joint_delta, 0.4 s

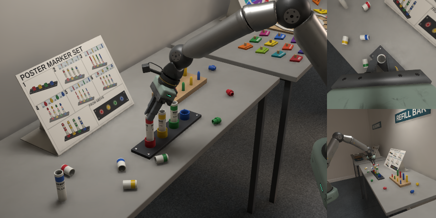R joints 7 32 -3 93 29 33 -50, 683 -57 914, 45 16 -88, 33 -95 0, 24. Torso joints 429. Base. Camera 529 1259 1712, 7 -86 -51, -100 -7 -1

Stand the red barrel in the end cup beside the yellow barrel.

R508514511509509477485476 B500500500
